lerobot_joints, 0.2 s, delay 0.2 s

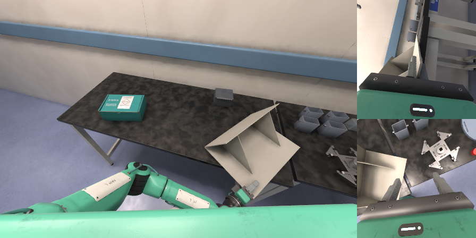R joints 129 120 -100 121 73 -100 31, 327 -664 301, 35 -21 -91, -56 -83 -3, 80. L joints 38 -10 -115 83 -61 -54 17, 295 -355 4, 52 -85 0, -1 -1 -100, 3. Torso joints 660. Base. Head -1 49. Camera 130 -6 649, 66 -1 -75, -3 -100 0
{"right_j1.pos": 129.2, "right_j2.pos": 119.6, "right_j3.pos": -99.6, "right_j4.pos": 120.9, "right_j5.pos": 73.0, "right_j6.pos": -99.7, "right_j7.pos": 31.4, "right_grip.pos": 72, "left_j1.pos": 37.6, "left_j2.pos": -10.1, "left_j3.pos": -115.0, "left_j4.pos": 82.5, "left_j5.pos": -61.4, "left_j6.pos": -53.7, "left_j7.pos": 17.4, "left_grip.pos": 3, "t1.pos": 660.4, "forward.pos": 0.0, "left.pos": 0.0, "turn_left.pos": 0.0, "pan.pos": -1.5, "tilt.pos": 48.7}

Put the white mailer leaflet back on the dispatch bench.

{"right_j1.pos": 129.2, "right_j2.pos": 119.6, "right_j3.pos": -99.7, "right_j4.pos": 120.9, "right_j5.pos": 73.0, "right_j6.pos": -99.7, "right_j7.pos": 31.4, "right_grip.pos": 72, "left_j1.pos": 38.5, "left_j2.pos": -9.3, "left_j3.pos": -113.2, "left_j4.pos": 86.3, "left_j5.pos": -59.1, "left_j6.pos": -53.7, "left_j7.pos": 18.5, "left_grip.pos": 0, "t1.pos": 660.7, "forward.pos": 0.0, "left.pos": 0.1, "turn_left.pos": 0.0, "pan.pos": -1.5, "tilt.pos": 48.7}
